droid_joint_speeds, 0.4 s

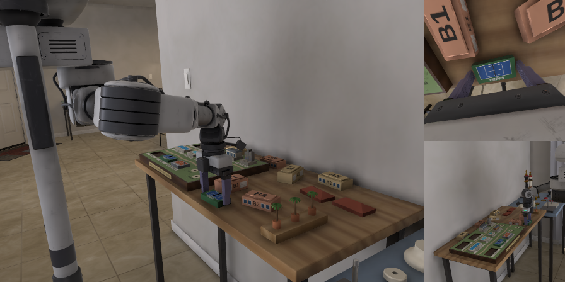R joints 96 93 -101 140 84 -81 40, 516 -140 841, 0 0 -100, 6 -100 0, 93. Torso joints 633. Base. Camera 97 -851 1178, 49 84 -21, 86 -51 -5

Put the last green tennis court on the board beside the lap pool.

[0.00, 0.00, 0.00, 0.00, 0.00, 0.00, 0.00, 0.33, 0.000, 0.000, 0.000, 0.000]
